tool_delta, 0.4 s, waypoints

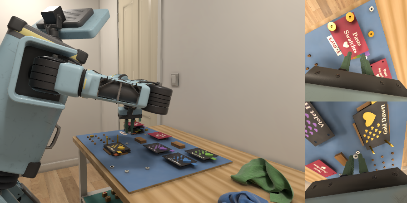R -116 266 1063, -7 97 22, -95 0 -32, 15. L -94 258 1309, 4 99 15, 99 -2 -11, 28. Base. Camera 358, 0 11 99, 100 -1 0

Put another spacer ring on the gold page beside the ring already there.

R481555498494500476485 L634519541497507530500
